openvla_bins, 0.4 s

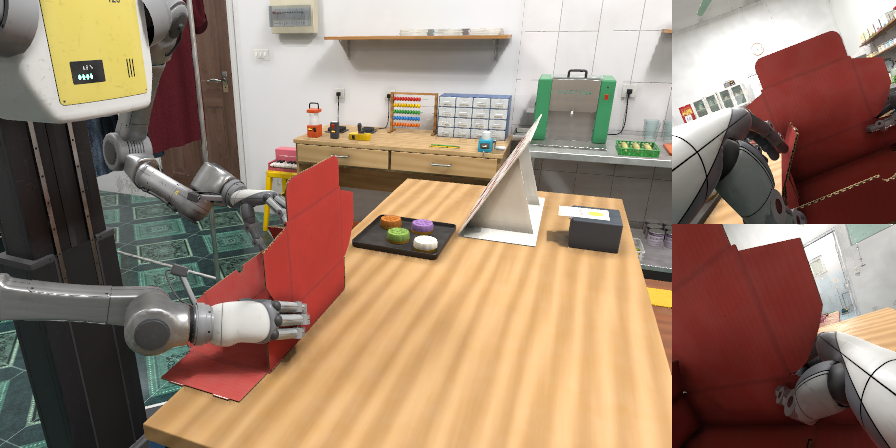R -80 158 900, 51 16 84, 86 -10 -50, 0, tips 21 60 128, 24 73 135, 7 70 135, -12 66 131. L -129 32 1107, 42 89 -19, -75 46 47, 71, tips 11 -7 134, 24 -95 135, 7 -94 135, -11 -94 132. Base. Camera 1366, -1 -94 -35

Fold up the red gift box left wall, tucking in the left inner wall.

128 128 128 128 128 128 0 128 127 128 128 128 128 128 128 128 128 128 128 133 135 119 148 151 134 141 128 121 128 127 132 128 128 130 128 128 132 128 128 128 128
